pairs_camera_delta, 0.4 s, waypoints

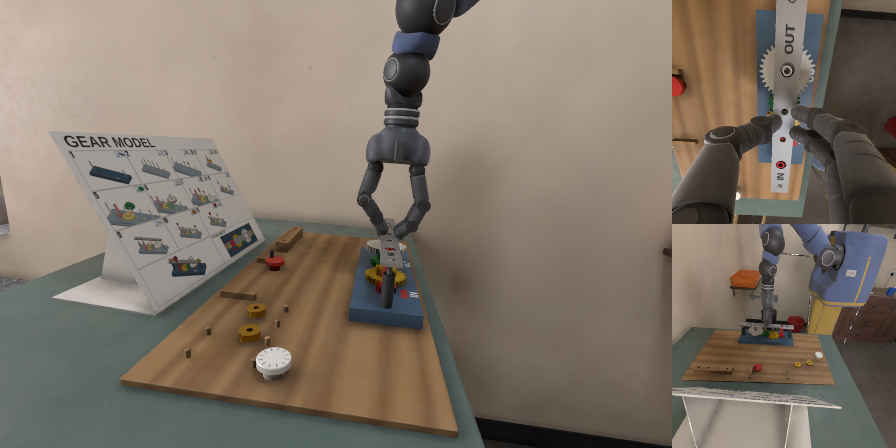R 101 3 617, -6 97 25, 99 9 -11, 10, tips 0 -14 177, 15 18 178, -15 18 178. Base. Camera 272, 6 -97 -24

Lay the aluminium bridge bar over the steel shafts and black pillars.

position x=-1 y=+10 z=+2 rotation rx=-0.6 ry=+0.0 rz=-0.1 grip=-10 thumb thumb_x=+0 thumb_y=+15 thumb_z=-7 index index_x=+0 index_y=-11 index_z=-4 middle middle_x=+0 middle_y=-11 middle_z=-4 | base forward=+0 left=+1 turn_left=+0.0
